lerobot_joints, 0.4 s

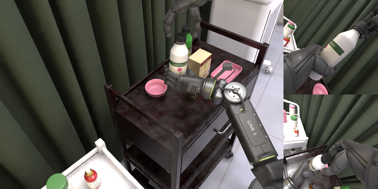R joints 135 18 -133 95 115 -30 45, 562 1 1037, -5 17 -98, 92 40 3, 58, tips 12 4 104, 18 74 106, 3 75 105, -11 75 103, -23 76 91. L joints 14 -2 -38 98 -74 -50 149, 586 9 909, 90 -44 -2, -44 -87 -21, 15, tips 15 -24 102, 18 -61 105, 4 -44 102, -10 -58 102, -22 -58 91. Torso joints 641. Camera 296 541 1440, 42 -53 -73, -83 -55 -8
{"right_j1.pos": 135.4, "right_j2.pos": 17.6, "right_j3.pos": -132.8, "right_j4.pos": 95.2, "right_j5.pos": 114.7, "right_j6.pos": -30.5, "right_j7.pos": 44.9, "right_grip.pos": 72, "right_thumb_x.pos": 11.9, "right_thumb_y.pos": 3.7, "right_thumb_z.pos": 104.0, "right_index_x.pos": 18.0, "right_index_y.pos": 74.2, "right_index_z.pos": 105.6, "right_middle_x.pos": 3.1, "right_middle_y.pos": 75.1, "right_middle_z.pos": 105.0, "right_ring_x.pos": -10.8, "right_ring_y.pos": 74.6, "right_ring_z.pos": 102.6, "right_little_x.pos": -22.8, "right_little_y.pos": 76.2, "right_little_z.pos": 91.3, "left_j1.pos": 13.6, "left_j2.pos": -1.9, "left_j3.pos": -37.6, "left_j4.pos": 98.2, "left_j5.pos": -74.3, "left_j6.pos": -49.9, "left_j7.pos": 148.7, "left_grip.pos": 19, "left_thumb_x.pos": 15.2, "left_thumb_y.pos": -24.5, "left_thumb_z.pos": 101.7, "left_index_x.pos": 17.8, "left_index_y.pos": -60.8, "left_index_z.pos": 105.2, "left_middle_x.pos": 4.5, "left_middle_y.pos": -44.1, "left_middle_z.pos": 102.4, "left_ring_x.pos": -10.3, "left_ring_y.pos": -57.9, "left_ring_z.pos": 102.2, "left_little_x.pos": -22.1, "left_little_y.pos": -58.4, "left_little_z.pos": 90.8, "t1.pos": 640.8}

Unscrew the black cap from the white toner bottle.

{"right_j1.pos": 134.9, "right_j2.pos": 2.7, "right_j3.pos": -129.7, "right_j4.pos": 83.9, "right_j5.pos": 109.5, "right_j6.pos": -66.7, "right_j7.pos": 105.5, "right_grip.pos": 73, "right_thumb_x.pos": 12.0, "right_thumb_y.pos": 3.7, "right_thumb_z.pos": 104.0, "right_index_x.pos": 18.0, "right_index_y.pos": 74.2, "right_index_z.pos": 105.6, "right_middle_x.pos": 3.1, "right_middle_y.pos": 75.4, "right_middle_z.pos": 105.0, "right_ring_x.pos": -10.9, "right_ring_y.pos": 74.8, "right_ring_z.pos": 102.6, "right_little_x.pos": -23.5, "right_little_y.pos": 76.0, "right_little_z.pos": 91.9, "left_j1.pos": 13.6, "left_j2.pos": -1.9, "left_j3.pos": -37.6, "left_j4.pos": 98.3, "left_j5.pos": -74.0, "left_j6.pos": -49.9, "left_j7.pos": 148.3, "left_grip.pos": 1, "left_thumb_x.pos": 14.8, "left_thumb_y.pos": -53.3, "left_thumb_z.pos": 89.8, "left_index_x.pos": 18.0, "left_index_y.pos": -53.4, "left_index_z.pos": 104.5, "left_middle_x.pos": 4.1, "left_middle_y.pos": -31.5, "left_middle_z.pos": 96.0, "left_ring_x.pos": -10.3, "left_ring_y.pos": -57.9, "left_ring_z.pos": 102.2, "left_little_x.pos": -20.5, "left_little_y.pos": -54.7, "left_little_z.pos": 90.6, "t1.pos": 640.5}
